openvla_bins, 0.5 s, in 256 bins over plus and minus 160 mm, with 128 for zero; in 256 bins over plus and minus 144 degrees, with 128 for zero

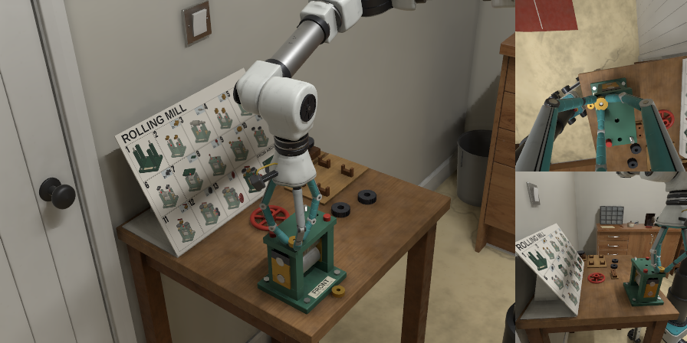R 71 130 1297, 6 84 54, -18 -52 84, 20, tips 0 -16 199, 15 7 199, -15 9 199. Base. Camera 972, -6 -84 -54

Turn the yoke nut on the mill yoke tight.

129 128 128 131 175 158 8 128 128 128 128 128 128 128 128 128 128 128 128
